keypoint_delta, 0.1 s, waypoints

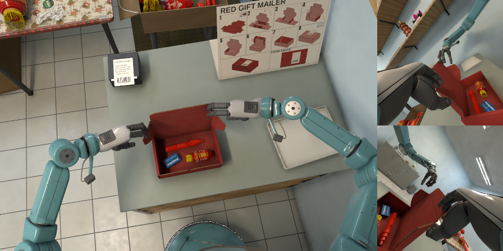R 101 922 328, -56 82 14, -82 -57 2, 62, tips 16 8 124, 21 84 125, 4 85 125. L -156 922 249, 46 87 18, -75 48 -45, 38, tips 15 -20 125, 21 -73 126, 4 -73 125. Base. Camera 1952, 0 95 30, 100 0 0

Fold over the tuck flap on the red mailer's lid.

R516494509469490482489481501t500500500i500500500m500500500 L493529472531490477522481498t500500500i500500500m500500499 B500500500
